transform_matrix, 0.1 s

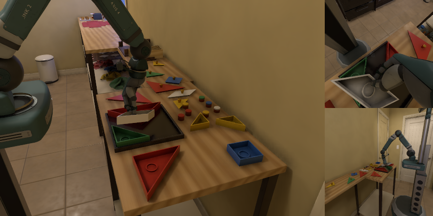R 422 42 82, -6 -63 -78, -25 76 -60, 0, tips 15 31 125, 20 44 118, 5 46 116. Base. Camera 266 -731 532, 29 83 -48, 94 -34 -1
matrix: -0.966 -0.249 -0.062 0.422 -0.156 0.763 -0.627 0.042 0.204 -0.596 -0.776 0.082; gripper: 0.000; thumb: 0.015 0.031 0.125; index: 0.020 0.044 0.118; middle: 0.005 0.046 0.116
base: 0.000 0.000 0.000

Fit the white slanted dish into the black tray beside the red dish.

matrix: -0.863 -0.494 0.106 0.401 -0.456 0.673 -0.582 0.052 0.216 -0.551 -0.806 0.082; thumb: 0.016 0.038 0.123; index: 0.020 0.042 0.117; middle: 0.004 0.045 0.116
